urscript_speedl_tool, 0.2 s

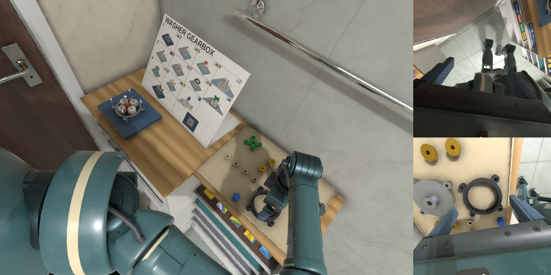R 236 614 217, 0 100 0, -60 0 -80, 108. L -593 226 286, 0 100 0, 100 0 2, 110. Base. Camera 679, 6 82 57, 100 -8 0

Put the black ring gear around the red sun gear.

speedl(in_tool([-0.002, 0.002, 0.016, 0.00, 0.00, 0.00]), a=5) # right
rq_move(6) # right
speedl(in_tool([0.000, 0.000, 0.000, 0.00, 0.00, 0.00]), a=5) # left
rq_move(0) # left
set_base([0.000, 0.000, 0.00])
